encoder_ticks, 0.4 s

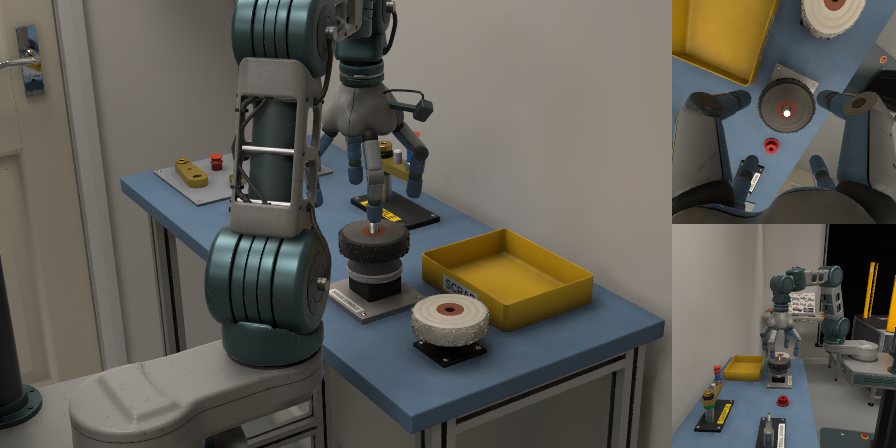R joints -6 -42 12 93 0 75 -117, 474 301 159, 0 0 -100, -97 25 0, 118, tips 0 -68 157, 68 0 157, 0 68 157, -68 0 157. Torso joints 558. Base. Camera -142 -1010 746, 37 84 -40, 91 -41 -3
1974,1571,2186,3101,2044,2904,722,118,0,-68,157,68,0,157,0,68,157,-68,0,157,558,0,0,2048

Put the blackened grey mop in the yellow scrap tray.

2030,1522,2210,3182,2046,2798,742,118,0,-69,157,69,0,157,0,68,157,-69,0,157,557,0,0,2048
